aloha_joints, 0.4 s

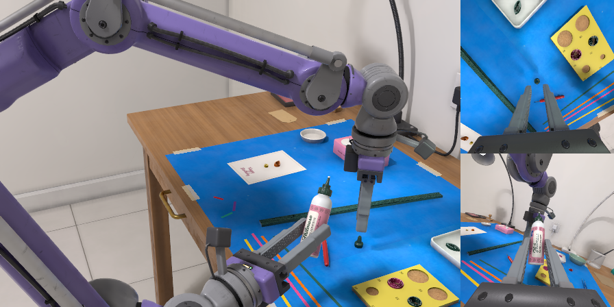R joints -24 58 147 105 44 58, 547 267 882, 41 90 13, 87 -43 23, 29. L joints 22 54 103 3 83 167, 600 431 808, 0 -1 -100, 16 -99 1, 24. Torso joints 289. Camera 670 -362 1339, -33 82 -47, 93 37 0
[0.381, 0.951, 1.791, 0.055, 1.450, 2.914, 0.29, -0.417, 1.008, 2.563, 1.832, 0.765, 1.018, 0.36, 0.289]

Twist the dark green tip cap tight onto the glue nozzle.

[0.380, 0.982, 1.828, 0.054, 1.449, 2.914, 0.29, -0.417, 1.007, 2.563, 1.832, 0.764, 1.019, 0.30, 0.289]
